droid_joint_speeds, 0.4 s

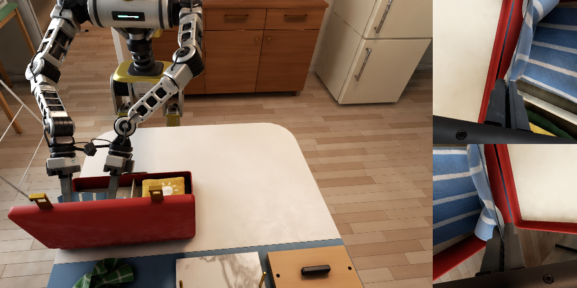R joints 61 13 -64 52 34 -47 -54, 701 -95 138, 68 13 -72, 71 8 70, 2. L joints 81 6 -111 51 54 -35 -14, 688 26 138, 69 -15 -70, -72 -8 -69, 2. Torso joints 475. Base. Camera 1200 312 841, -73 2 -68, 0 100 3

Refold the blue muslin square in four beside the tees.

[-0.08, 0.07, 0.00, 0.17, 0.07, -0.17, 0.02, 1.00, -0.03, 0.07, 0.01, 0.18, 0.07, -0.11, 0.00, 0.96, 0.000, 0.000, 0.000, 0.000]
